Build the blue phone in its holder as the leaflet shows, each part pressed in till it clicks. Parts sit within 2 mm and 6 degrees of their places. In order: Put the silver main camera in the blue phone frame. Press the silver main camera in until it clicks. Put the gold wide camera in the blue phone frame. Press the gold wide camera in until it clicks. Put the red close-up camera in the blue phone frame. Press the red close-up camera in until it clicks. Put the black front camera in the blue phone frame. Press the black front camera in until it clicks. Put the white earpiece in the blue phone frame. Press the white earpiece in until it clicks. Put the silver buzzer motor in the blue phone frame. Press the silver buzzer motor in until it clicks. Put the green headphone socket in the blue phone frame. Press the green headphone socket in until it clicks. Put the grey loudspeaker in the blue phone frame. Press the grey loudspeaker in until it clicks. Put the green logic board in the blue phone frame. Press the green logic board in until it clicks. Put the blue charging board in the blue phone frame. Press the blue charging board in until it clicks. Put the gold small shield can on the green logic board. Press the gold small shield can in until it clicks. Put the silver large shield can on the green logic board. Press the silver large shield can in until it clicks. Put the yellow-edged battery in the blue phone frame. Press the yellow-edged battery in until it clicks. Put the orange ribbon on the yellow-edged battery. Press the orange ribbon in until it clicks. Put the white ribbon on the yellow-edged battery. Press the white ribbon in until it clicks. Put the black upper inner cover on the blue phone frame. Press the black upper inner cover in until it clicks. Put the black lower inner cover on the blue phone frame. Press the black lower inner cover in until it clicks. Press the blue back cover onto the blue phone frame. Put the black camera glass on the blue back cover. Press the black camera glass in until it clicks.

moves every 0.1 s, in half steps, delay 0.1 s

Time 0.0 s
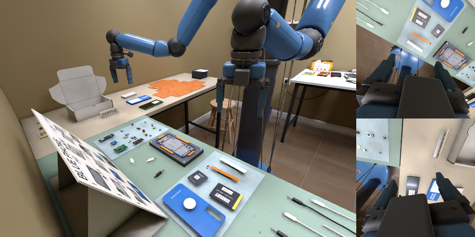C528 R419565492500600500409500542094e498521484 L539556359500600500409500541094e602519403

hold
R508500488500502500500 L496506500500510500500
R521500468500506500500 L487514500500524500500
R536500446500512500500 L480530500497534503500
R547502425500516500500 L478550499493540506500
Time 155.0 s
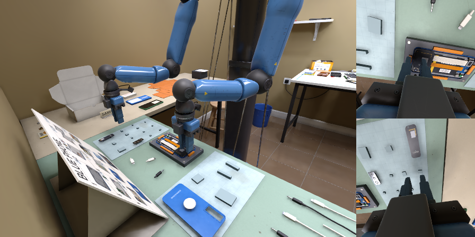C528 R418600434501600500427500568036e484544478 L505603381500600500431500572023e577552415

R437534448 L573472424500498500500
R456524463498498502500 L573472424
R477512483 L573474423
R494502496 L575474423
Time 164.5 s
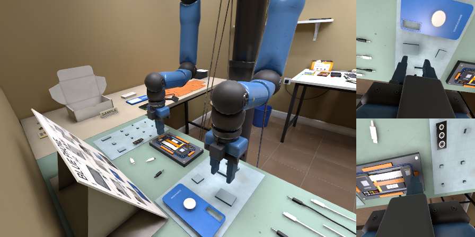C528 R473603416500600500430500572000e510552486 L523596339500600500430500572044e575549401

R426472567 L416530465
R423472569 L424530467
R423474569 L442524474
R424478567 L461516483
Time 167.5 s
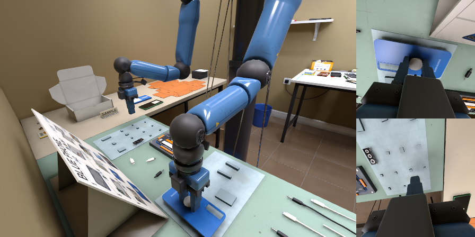C528 R437593448500600500430500571000e503552491 L501608330500600500430500572033e556537386

hold
L500498500
hold
hold
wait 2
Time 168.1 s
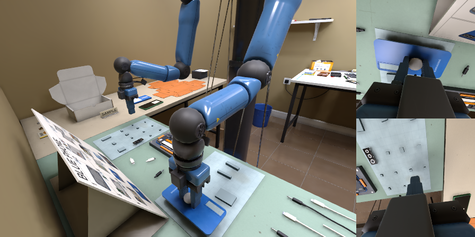C528 R437593448500600500430500571000e503552491 L501606330500600500430500572033e557538386

L496496526
L490494556
L487492585
L483490605
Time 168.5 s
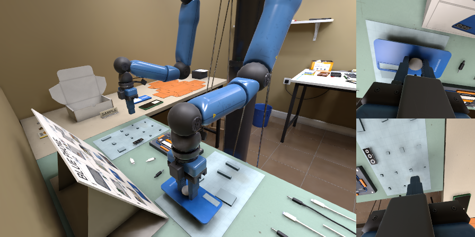C528 R437593448500600500430500571000e503552491 L499605341500600500430500572033e559542394

L481492613500502500500
L481494615
L481498617
L481500615
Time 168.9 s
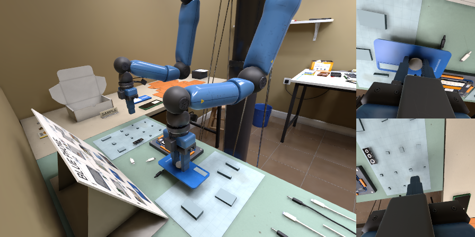C528 R437593449500600500430500571000e503552491 L495603367500600499431501572033e564547407

L481502615
L481504615
L483506605
L486508591
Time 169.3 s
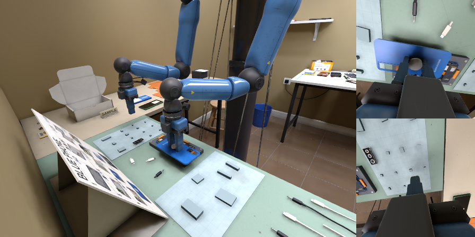C528 R437593448500600500430500571000e503552490 L491604389500600499431501572033e567549413

L490512563
L494516534
L497512512
hold
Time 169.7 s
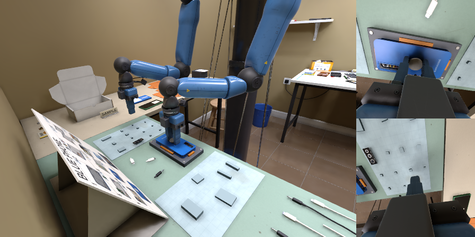C528 R437593449500600500430500571000e503552491 L489607401500600500431500572033e567550418

hold
hold
L500502502
L500506504
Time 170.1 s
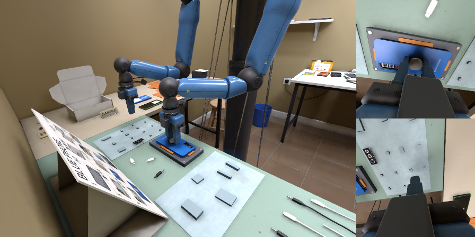C528 R437593448500600500430500571000e503552491 L489607401500600500431500572033e567550418

L500506502
L500506500500500500510
L500504500500500500509
hold
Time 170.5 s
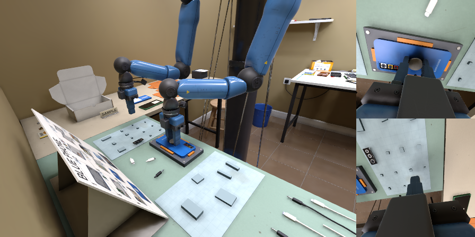C528 R437592449500600500430500571000e503552491 L489608401500600500431500572033e567550418

hold
hold
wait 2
L502508500
L502514500
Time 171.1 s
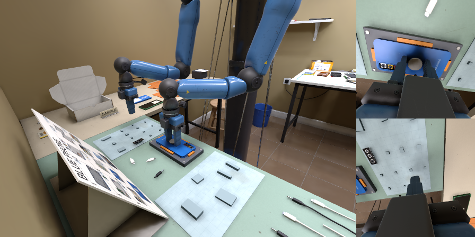C528 R437592449500600500430500571000e503552491 L489608401500600500431500572042e567550418

L502528500
L502540500
L502540498
L502538498
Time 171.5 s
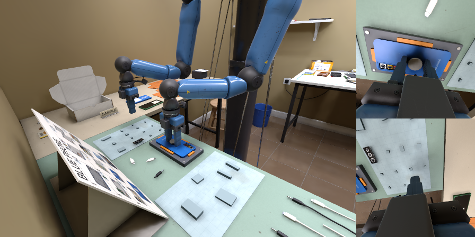C528 R438592449500600500430500571000e503551491 L489608401499600499431500572042e567549417

L502522500
L502506500
L502502500
hold
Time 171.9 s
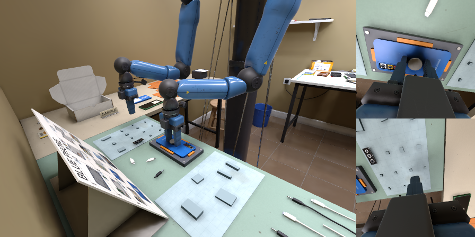C528 R437593448500600500430500571000e503552491 L489608401500600500431500572042e567550418

hold
hold
R508506474500500500531 L500492500
R516516445500498500500 L502482498
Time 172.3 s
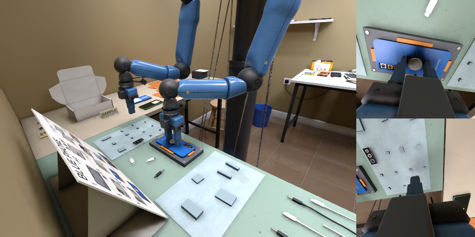C528 R437593448500600500430500571000e503552491 L489608401500600500431500572042e567550418

R525524419 L509470489
R532532402500498500500 L521462477
R533538398500496500500 L543468451
R532540402 L565478426
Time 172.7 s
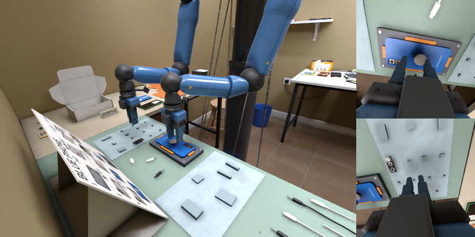C528 R444600426500600501428500570029e500550482 L494601395500600500431500572042e571550417

R525534423498498500500 L576484415
R517526447 L578484413
R510514473 L578484413
L578484413
